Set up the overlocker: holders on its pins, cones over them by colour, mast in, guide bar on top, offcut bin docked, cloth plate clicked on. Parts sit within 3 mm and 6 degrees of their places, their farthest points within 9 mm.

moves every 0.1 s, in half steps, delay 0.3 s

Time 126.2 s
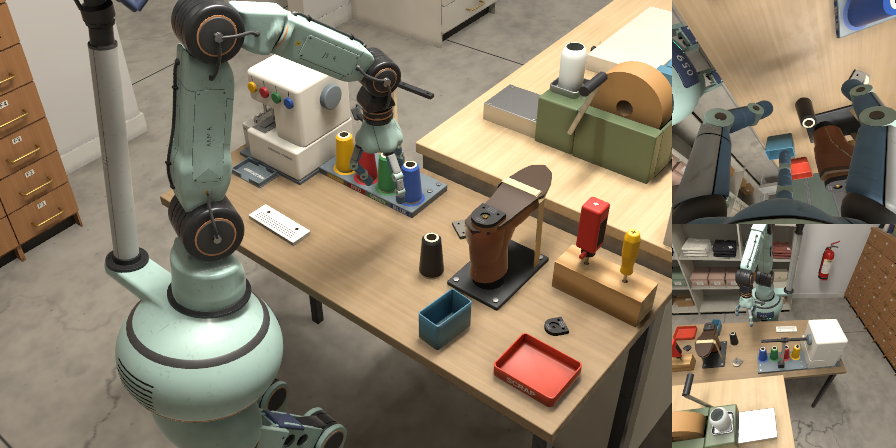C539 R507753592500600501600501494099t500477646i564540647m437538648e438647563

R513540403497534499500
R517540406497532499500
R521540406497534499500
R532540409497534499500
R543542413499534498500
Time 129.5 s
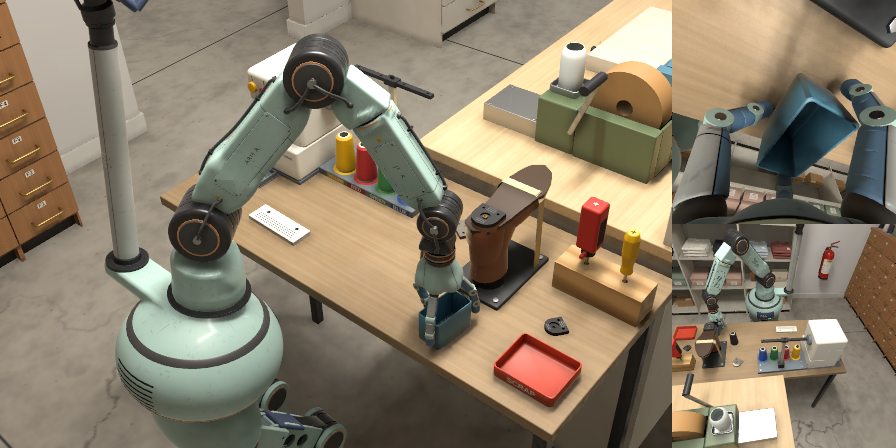C539 R533796540500600500565500424097t500477646i563538647m438537648e482665554

Ri495497500m505497500
Ri494497500
Ri492497500m506498499
hold
Rm507499500
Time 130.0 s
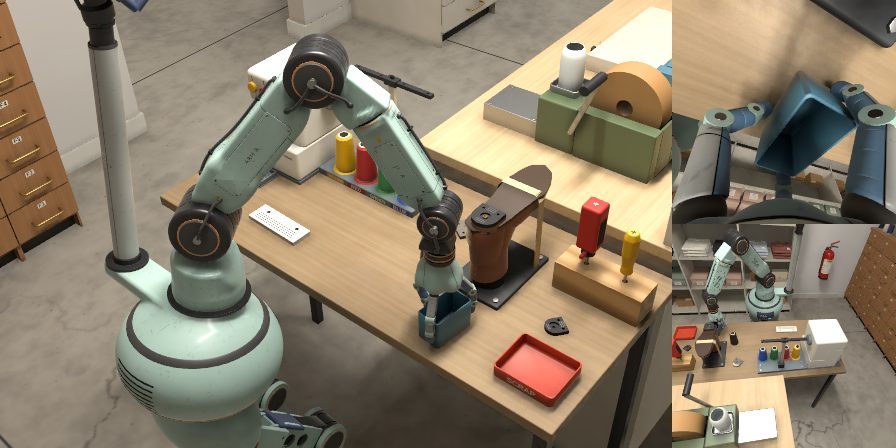C539 R533796540500600500565500424086t500477646i557531648m444531648e482665554

hold
Ri493499500m507498501
hold
Rt500508500
Rt500508501
Rt500509501
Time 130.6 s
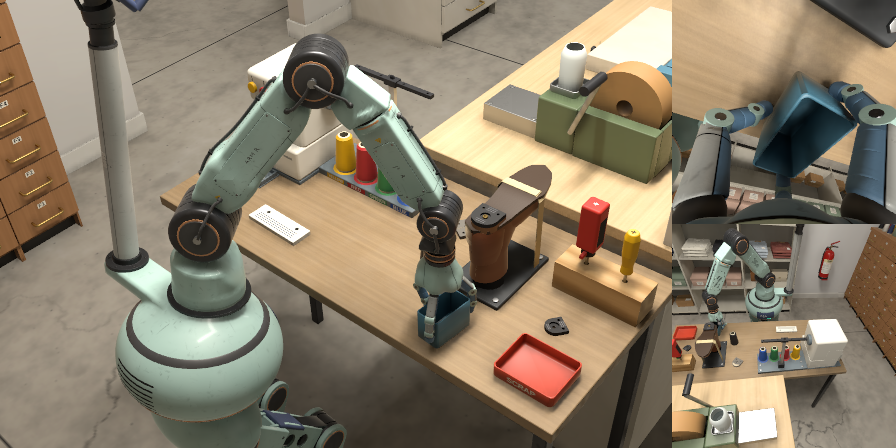C539 R533796540500600500565500424085t500477646i555530647m443531647e482665554

Rt500510500
Rt500511499i493497501
Rt500513497
Rt500514494i493495501
hold
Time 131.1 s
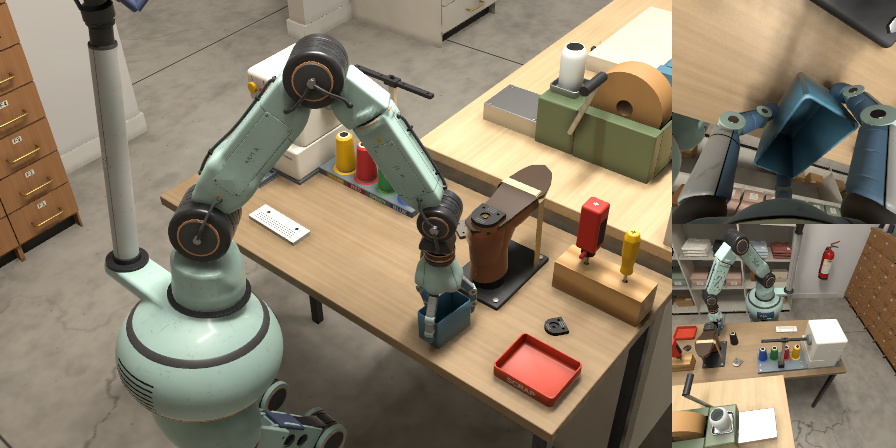C539 R533796540500600500565500424080t500485649i555532647m443532647e482665554

hold
hold
R498480501
R495458503
R483438511
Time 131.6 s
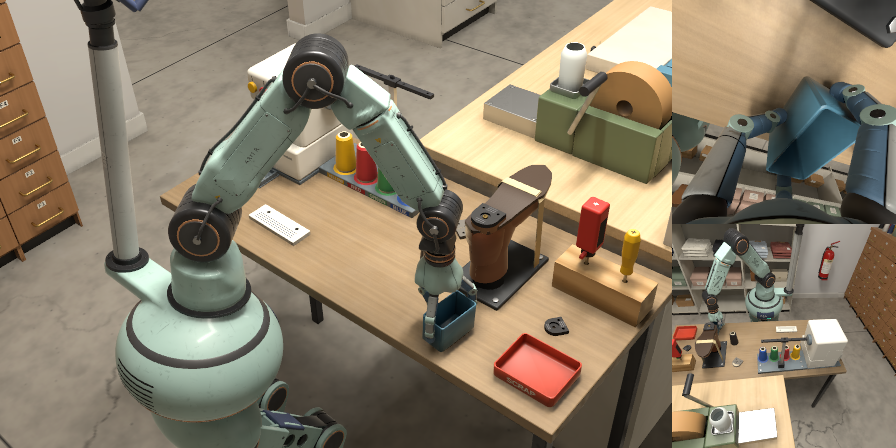C539 R533796540500600500565500424073t500496645i556532647m444533647e482665554

R468428521
R446442539498500501500
R427464555
R424482566
R426494574
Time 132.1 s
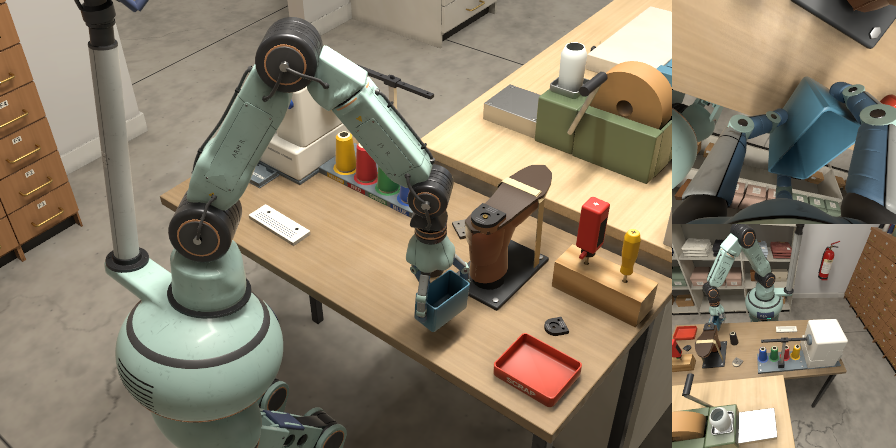C539 R525781545500600500565500424072t500497645i556532647m444533647e467656558

R432498582
R440498589
R450500595
R459504600
R471508602
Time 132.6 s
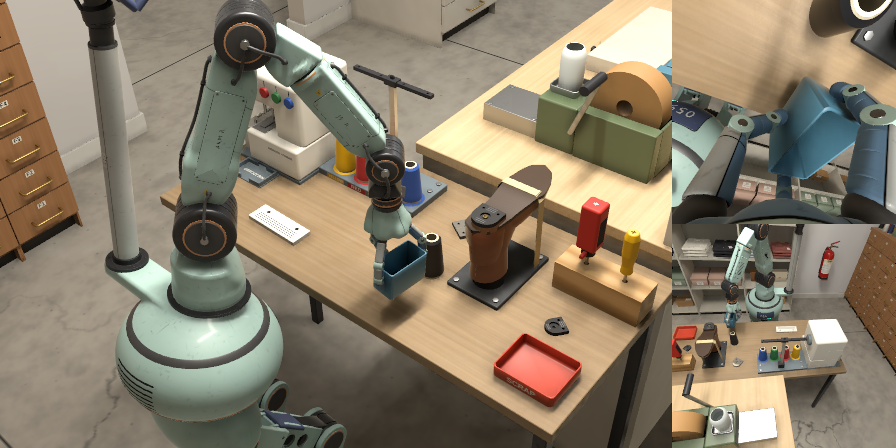C539 R508779563500600499565499424072t500497645i556532647m444533647e454650563

R484510605
R495512608
R503514606502500499500
R511514605
R518512596
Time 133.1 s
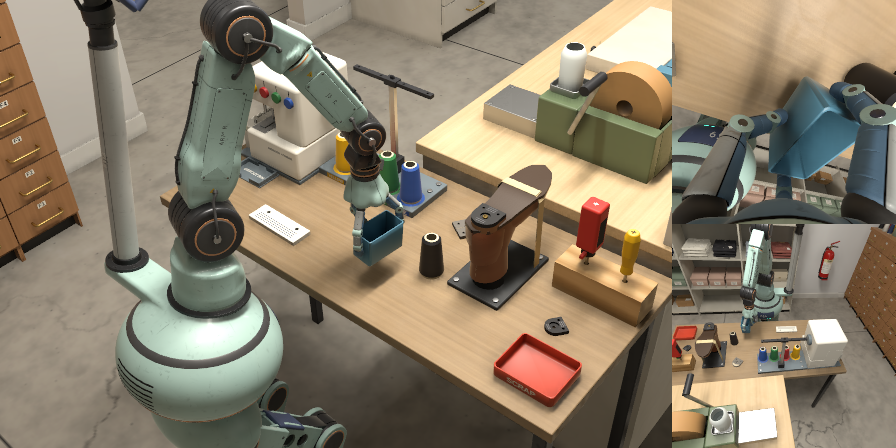C539 R499781593500600499565499424072t500497645i556532647m444533647e451651570

R519510576
R514508554
R507504528
hold
hold
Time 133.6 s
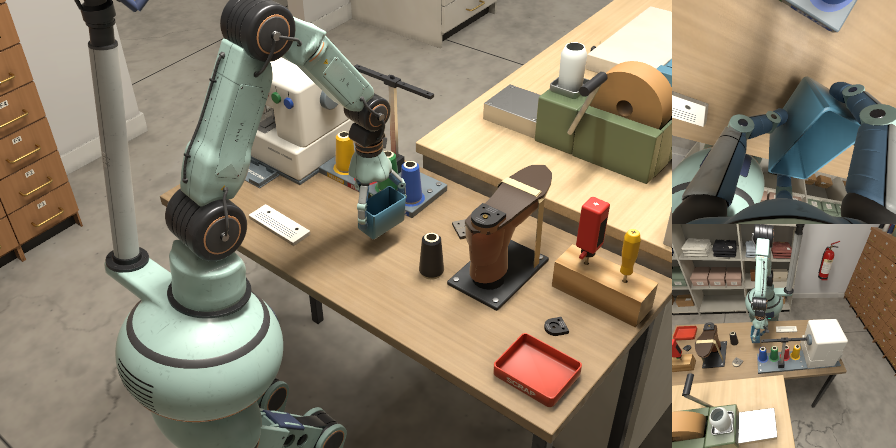C539 R502783616500600499565499424072t500497645i556531647m444533647e458657581

hold
hold
B499502500
B497507500
B494512500
B492517500
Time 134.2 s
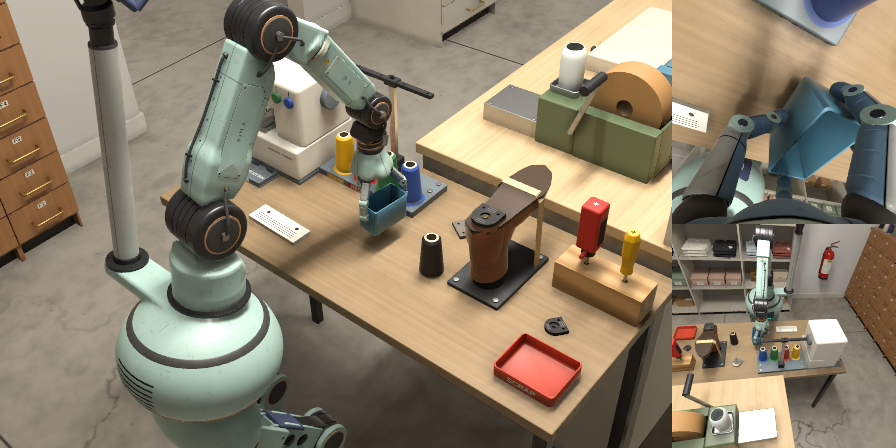C539 R503784617500600500565500424072t500497645i556531647m444533647e458657581

R498498501 B490521501
B489524501
B487528501
B485531500
B484534500
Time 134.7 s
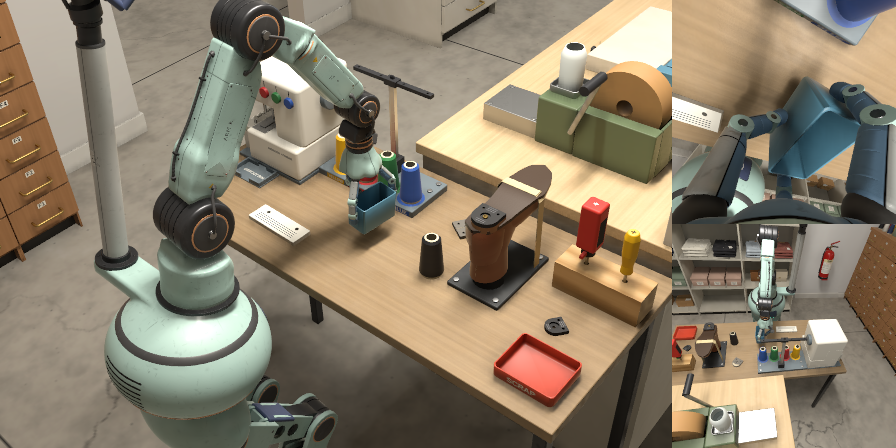C539 R494784620500600500566500425072t500497645i556531647m444533647e448657584

B484536501
B483536501
B483537501
B482537500
B483537501
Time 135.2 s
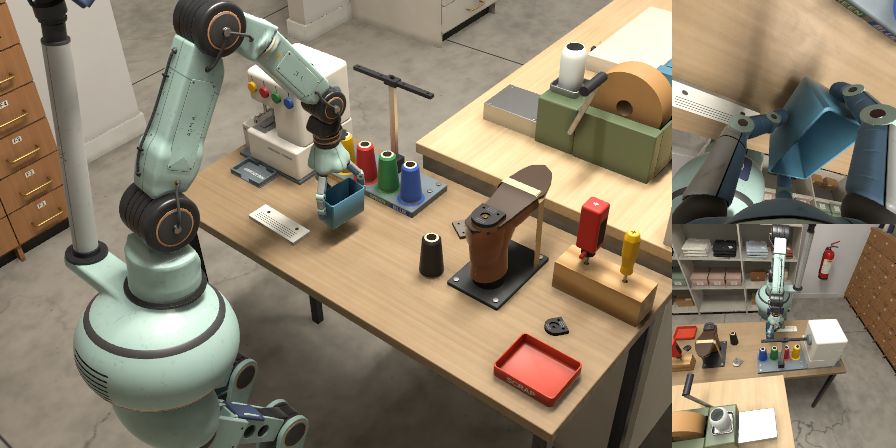C539 R477784625500600500566500425072t500497645i556531647m444533647e432657589

B484535501
B484533501
B485531500
B487528500
B489524500
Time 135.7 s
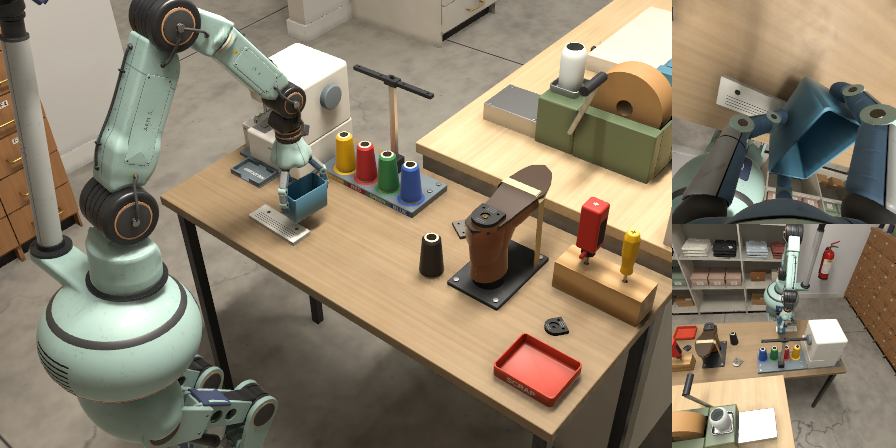C539 R456784632500600500566500425072t500497645i556531647m444533647e411657596

B491519501
B492516501
B495511500
B497506500
hold
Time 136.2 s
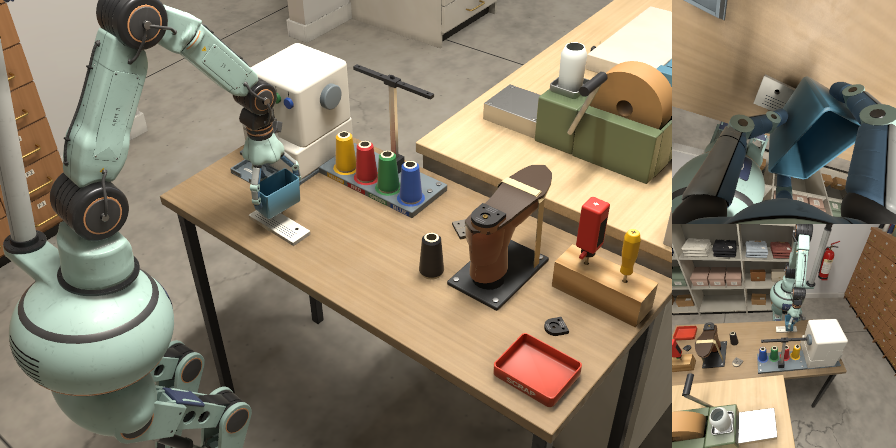C539 R439784637500600500566500425072t500497645i556531647m444533647e394657601

hold
hold
hold
hold
R492500502500492500500
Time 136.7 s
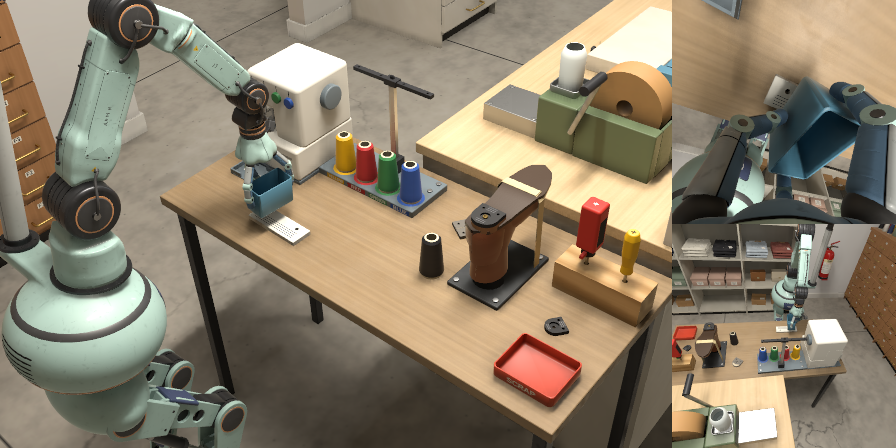C539 R437784638500600500566500425072t500497645i556531647m444533647e393657602

R483500502500482500500
R473500505500474500500
R468500507500468500500
R464500509500466500500
R464500509501464502500
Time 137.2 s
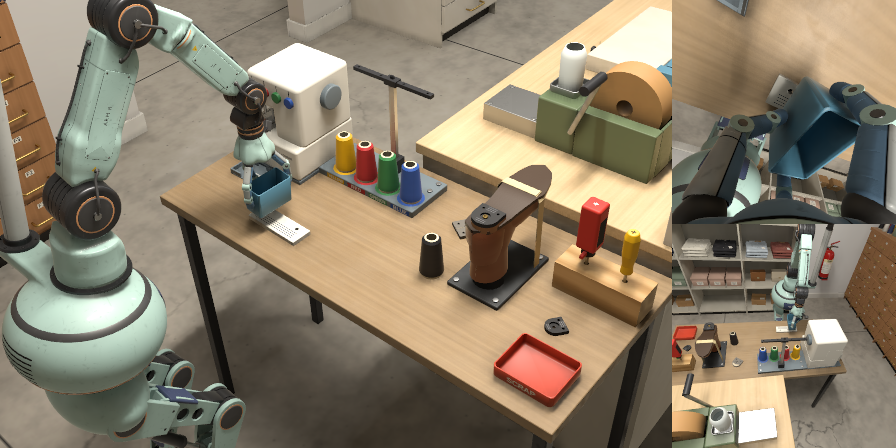C539 R435784638500600500572500431072t500497645i556531647m444533647e391656602

R463500512501462502500
R465500516500464500500
R469500518500464500500
R470500520501462502500
R473500523501462502500
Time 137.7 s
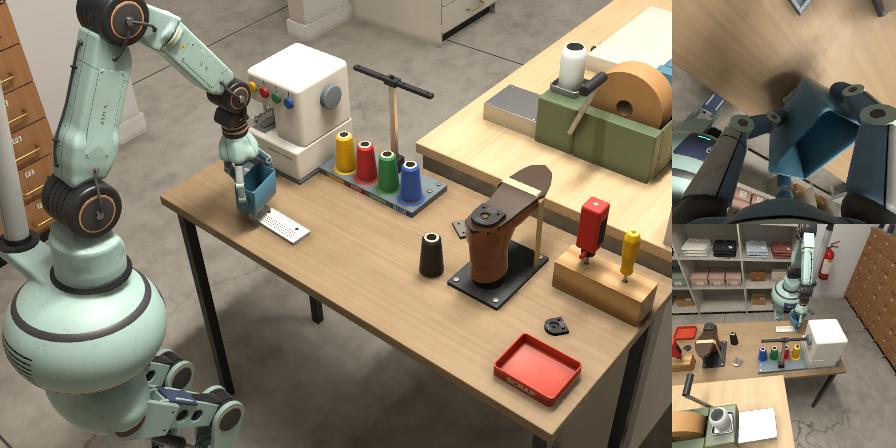C539 R426784641500600500590500456072t500497645i556531647m444533647e388655601

R477500525500464500500
R482502530500464500500
R485502532500464500500
R492500533500462500500
R497500533501464502500
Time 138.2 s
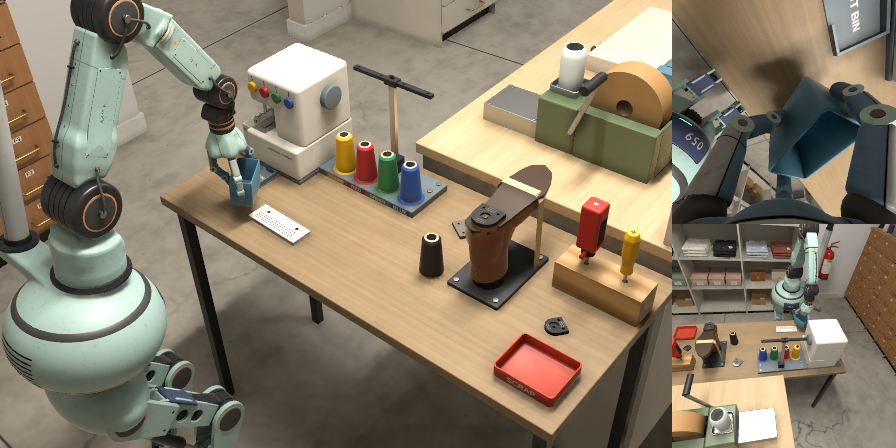C539 R418784647500600500600500493072t500497645i556531647m444533647e385655604

R499500534501464502500
R505502536500464500500
R509502536500464500500
R513502534500462500500
R517502534502462499500
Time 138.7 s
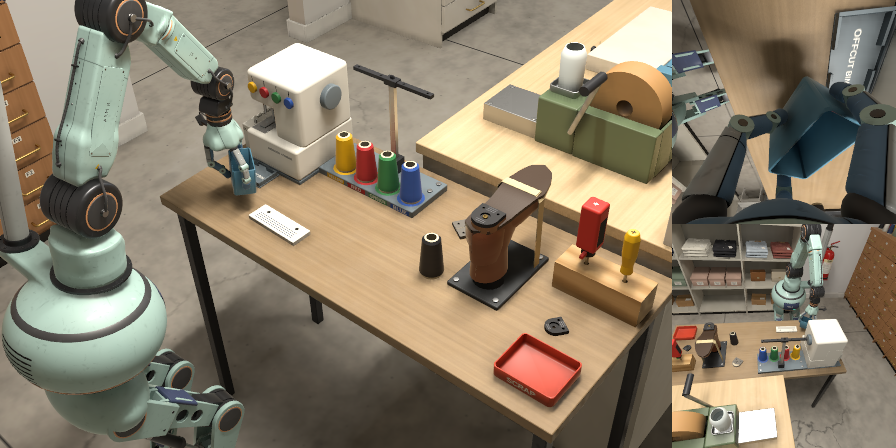C539 R416784656500600500596500528072t500497645i556531647m444533647e387657609

R519504533502464499500
R518506531500466500500
R518508531500466500500
R517506525500472500500
R513504516500480500500
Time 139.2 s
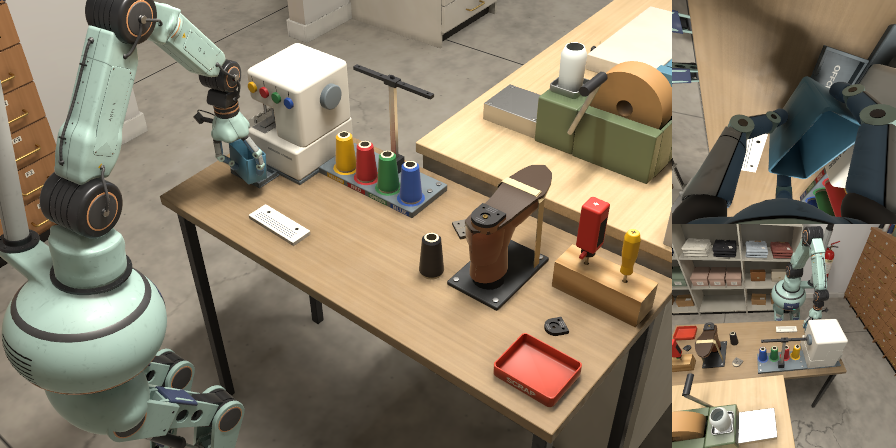C539 R420785666500600500581500559072t500497645i556531647m444533647e390662615

R506502508502490499500
hold
R499500498500500500500
hold
R500500500
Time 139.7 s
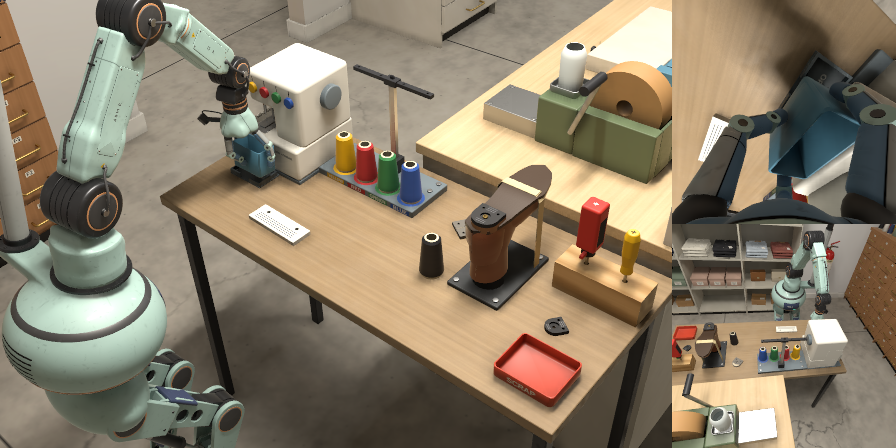C539 R424786671500600500568500573072t500497645i556531647m444533647e391664617

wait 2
R496504506504500494500
R493510513509498486500
R491514514511498483500
R490514512511500483500
R490514512511500483500
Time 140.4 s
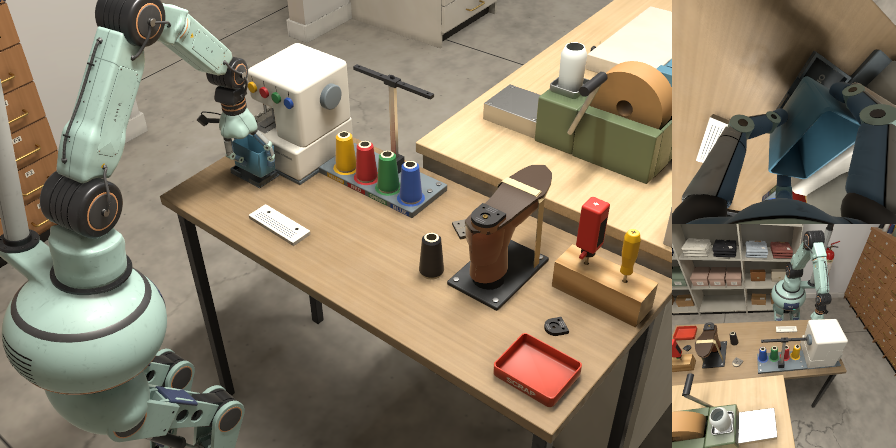C539 R423787672503600502568496573072t500497645i556531647m444533647e391664618

R490514512511500486500
R492512506509500491500
R496510502
R498510501
R496508502
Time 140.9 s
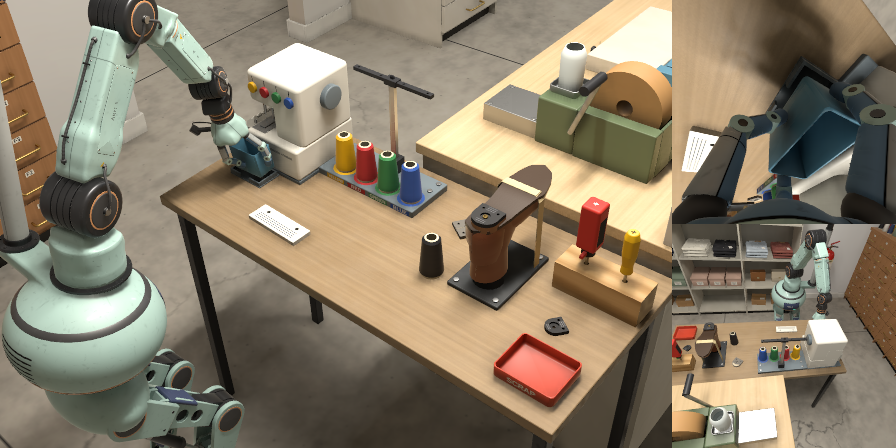C539 R421791675518598512566479572072t500497645i556531647m444533647e388663618

R493504504
R493502504502500504500
R496504502505500506500
R499506498506500508500
R499504494
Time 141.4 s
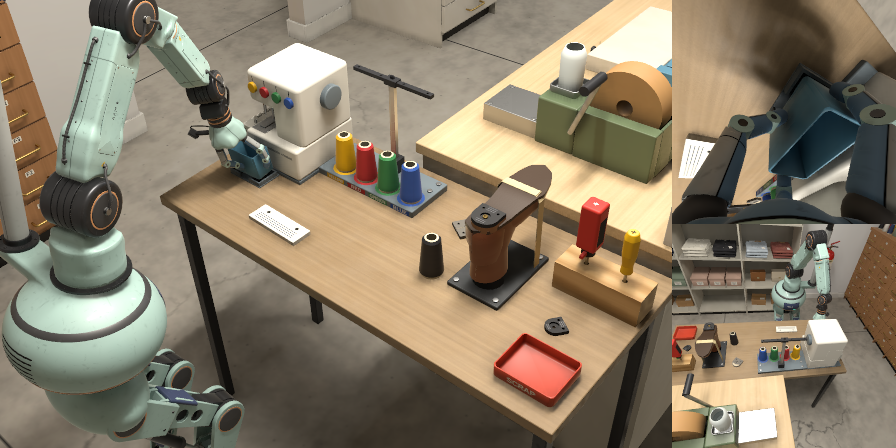C539 R420793676518598513566478572072t500497645i555531647m443533647e388664619

R496500493500500504500
R499500494496500506500
R504500498491500509500t500488503
R505502502488500511500t500490502
R505504504488500511500t500490501
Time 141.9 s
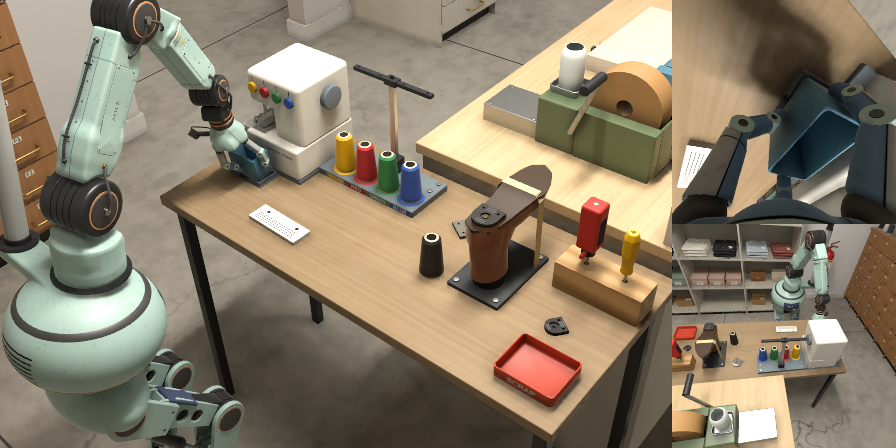C539 R419794675512598515567481572072t500498644i555531647m443533647e389664619

R505506504t500496501m507498501
R504506503t500500501i493499501
R502506504
R501506502
hold
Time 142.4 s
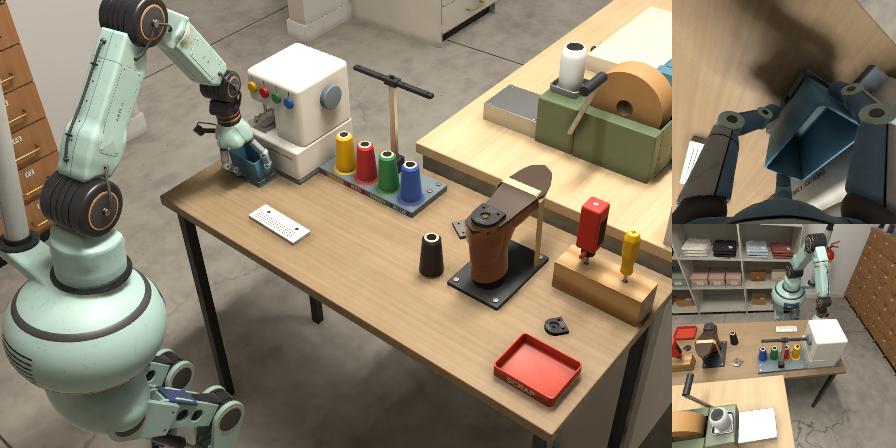C539 R421795675505600507568491573078t500486647i556530647m443531647e391667622

hold
R500500500
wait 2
Rt500491503i496501501m504500501
Rt500468506i504505501m497504501
Rt500447503i511509500m490507500
Rt500445497i514509499m487508499
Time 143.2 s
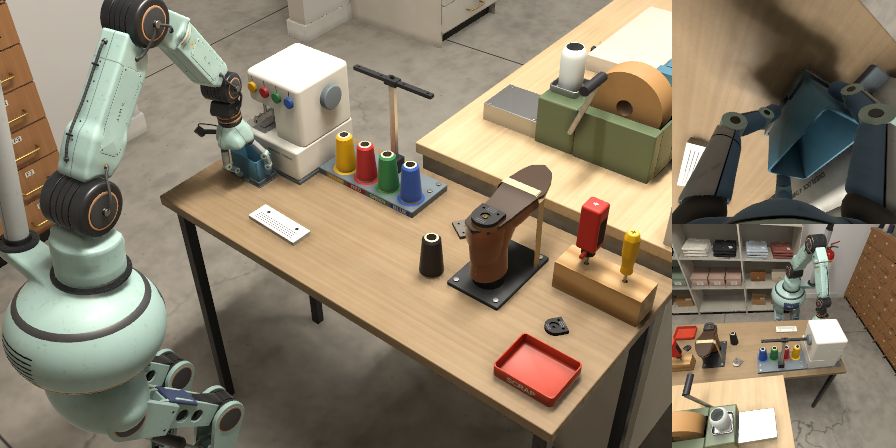C539 R421796676506600508568491573079t500486648i556530648m443532647e392667622

Rt500461493
Ri505503499m494503499
hold
hold
R500498500
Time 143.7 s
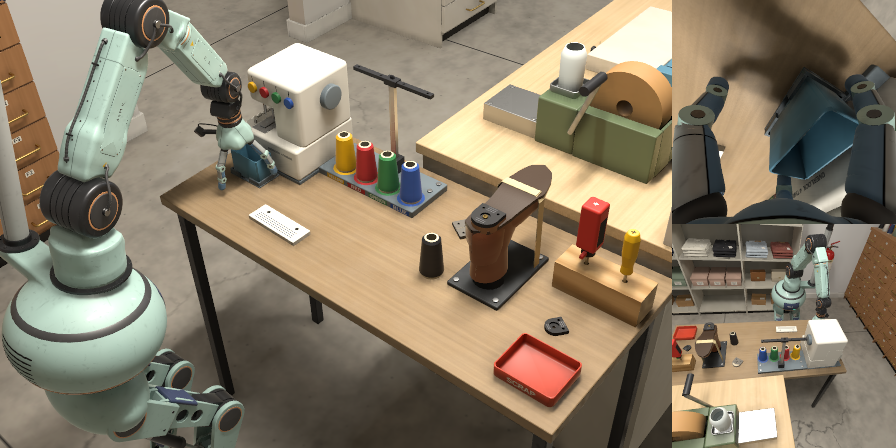C539 R421796676506600507568491573142t500420647i571541647m430541647e392667622

R499490498
R495478496
R495462494
R495454494
R495460494
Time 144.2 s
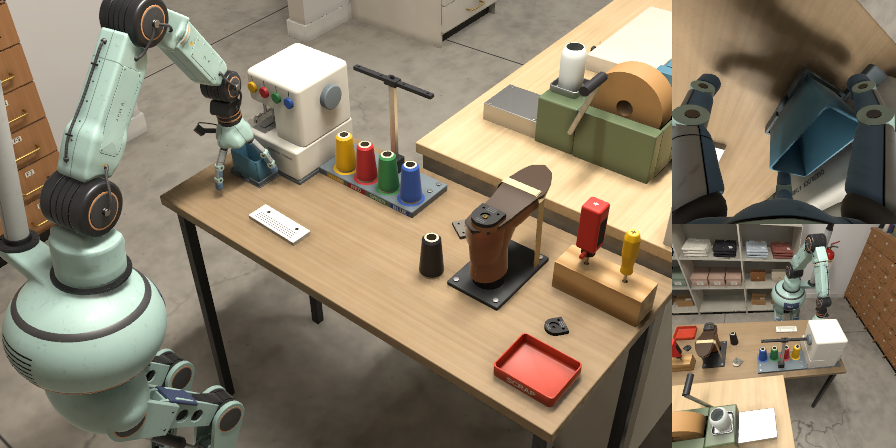C539 R421794675506600508568491573142t500418646i571541647m429541646e391667622

R495470496
R497484499
R500494500
hold
hold
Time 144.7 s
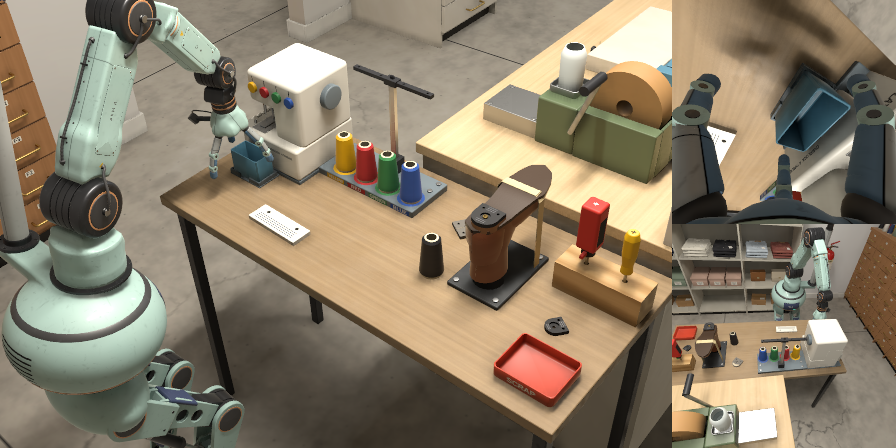C539 R419784674506600508568491573142t500418646i571541647m429541646e388661615

R503494492498492501500t500506500i495497500m506497500
R506488486498484501500t500513500i490494500m511494500
R511482478497476499500t500512500i490494500m510494500
R517482471497470499500t500510500i491495500m509494500
R520484469497466499500t500506500i491495500m510494500
R520490469497464499500t500505500i491495500m510494500
